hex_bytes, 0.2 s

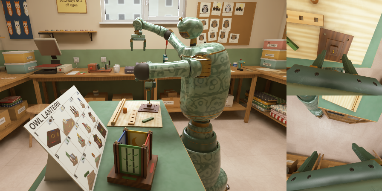R -43 86 1542, -1 100 -1, -88 -2 -48, 110. L 40 391 1141, 0 100 -1, 17 1 99, 52. Base. Camera 481, 0 31 95, 100 0 0

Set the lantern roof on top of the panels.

8008008008008008000007FC80B81C800800800876800800800
